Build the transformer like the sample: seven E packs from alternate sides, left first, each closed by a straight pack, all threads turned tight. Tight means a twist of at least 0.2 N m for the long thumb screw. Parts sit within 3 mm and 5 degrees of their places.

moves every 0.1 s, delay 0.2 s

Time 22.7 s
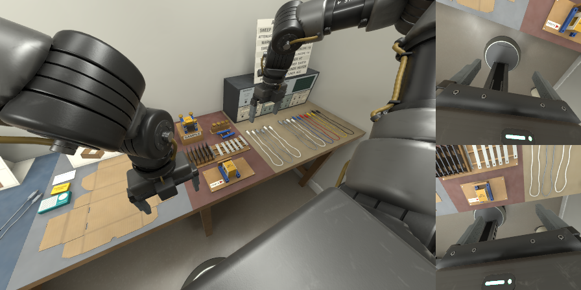C545 R549584375500600500588500547110e593496333 L475588292500600500588500547110e421490273 E472545

hold
R500497500 L500497500
R500491500e500491500 L500491500e500491500
R500484500e500484501 L500484500e500484501
R499483499e500482501 L500483499e500483502
R500489499e500489500 L500490499e500489501
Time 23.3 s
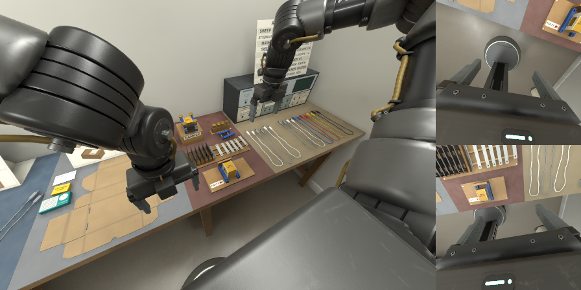C545 R549584375500600500588500547110e593495333 L475588292500600500588500547110e421489272 E472545

L500496500
hold
hold
hold
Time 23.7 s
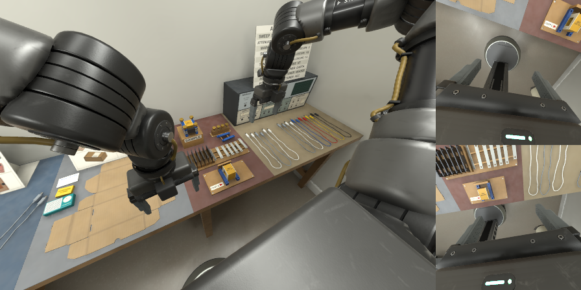C545 R549584375500600500588500547110e593496333 L475588292500600500588500547110e421490273 E472545

hold
hold
R501499500
R505499501500501500500
R510498501501502501500
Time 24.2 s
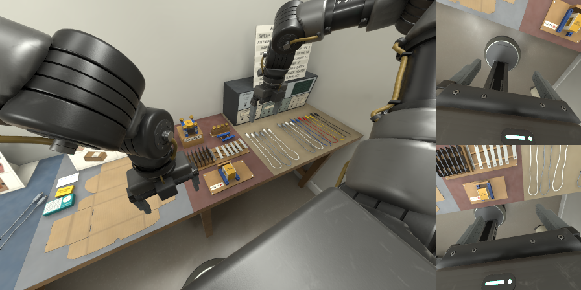C545 R549584375500600500588500547110e593496333 L475588292500600500588500547110e421490273 E472545

R515498501501502502500
R519498500501502502500e516500491
R522498500502503502500e518500488
R524499500502503502500e522503487
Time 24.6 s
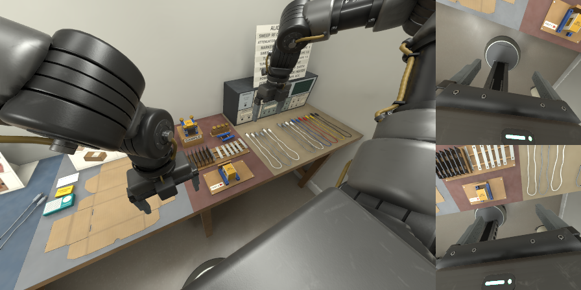C545 R554583375498600501589501545110e599496330 L475588292500600500588500547110e421490273 E472545

R527500499501504503500e526506486
R529502497501504504500e529508484
R530505495501504504500e530511483
R530508494501504505500e531514483
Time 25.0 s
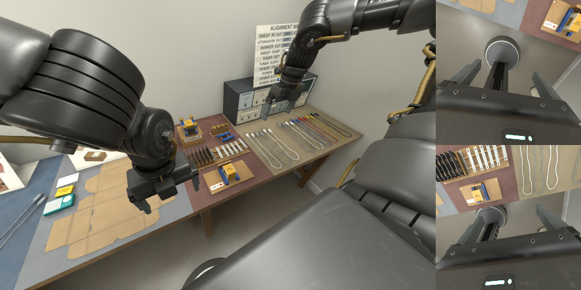C545 R565583375494600503591504540110e609499324 L475588292500600500588500547110e422490273 E472545

R528511492501503506500e533518482
R524515490500502507500e533523482
R520520488499501508500e531528484
R515524487499500508500e530532485
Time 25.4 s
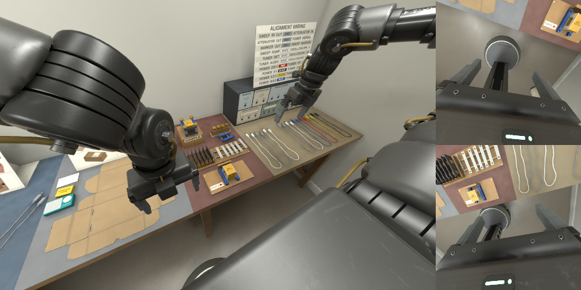C545 R577587372486599505593511536110e623507317 L475588292500600500588500547110e421490273 E472545

R508527487499499509500e527535488
R500530486499497510500e524540491
R491531486499495510500e519542495
R482533485498494510500e516547499
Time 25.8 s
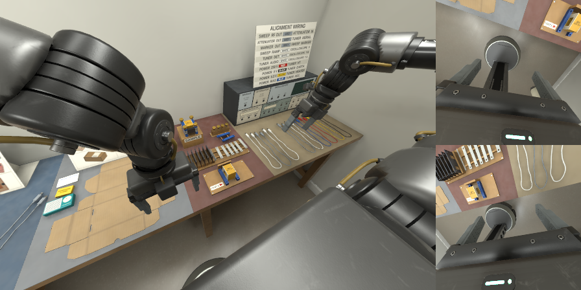C545 R582598367472596504590524536110e635522311 L475588292500600500588500547110e421490273 E472545

R474532486498492511500e508546505
R465531486499489511500e504547509
R459527486500487511500e499545513
R452523486501485510500
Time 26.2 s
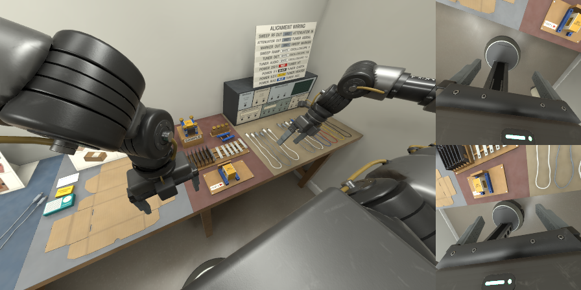C545 R573612361457590498580539545110e639542313 L475588292500600500588500547110e421490273 E472545

R447519486502483510500e486541523
R443516484502481509500e480537527
R442511484503480508500e475528530
R442505484505479507500e470521533
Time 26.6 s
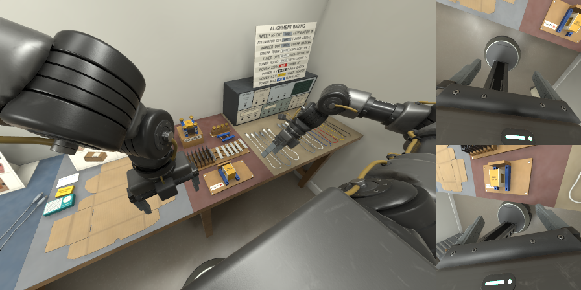C545 R552622354446583488561549562110e634560322 L475589292500600500588500547110e421490273 E472545

R444501482506478506500e467515533
R448499481507477504500e463509534
R453497481508477503500e462500533
R458495482509478502500e461494531
